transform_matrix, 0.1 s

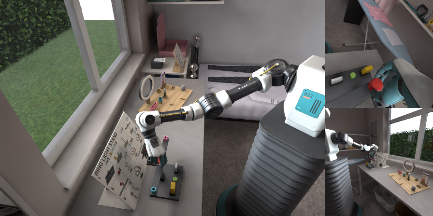R 564 -378 180, 0 1 -100, 21 98 1, 25, tips 15 26 124, 23 67 125, 6 66 125, -10 40 64, -21 40 58. Base. Camera 926 125 1002, -48 -61 -63, -76 64 -4
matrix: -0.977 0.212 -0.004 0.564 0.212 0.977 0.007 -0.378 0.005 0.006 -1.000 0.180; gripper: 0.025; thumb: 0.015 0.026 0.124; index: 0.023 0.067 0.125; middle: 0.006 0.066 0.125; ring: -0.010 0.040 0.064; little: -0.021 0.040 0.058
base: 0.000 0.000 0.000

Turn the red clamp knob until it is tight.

matrix: -0.971 0.237 -0.006 0.565 0.237 0.971 0.000 -0.378 0.005 -0.002 -1.000 0.179; gripper: 0.010; thumb: 0.021 0.071 0.101; index: 0.021 0.045 0.117; middle: 0.005 0.045 0.115; ring: -0.010 0.040 0.061; little: -0.021 0.041 0.056
